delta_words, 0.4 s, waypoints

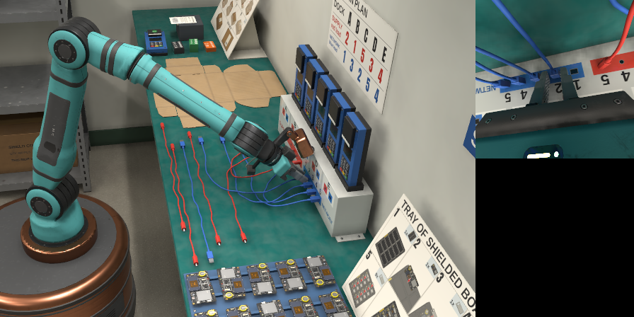R 224 1047 1417, 73 67 16, -21 0 98, 21. Base. Camera 1098, 2 57 82, 100 -3 0

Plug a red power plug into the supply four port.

R left 24 up 27 near 16 cw 5 open 4 B500500500
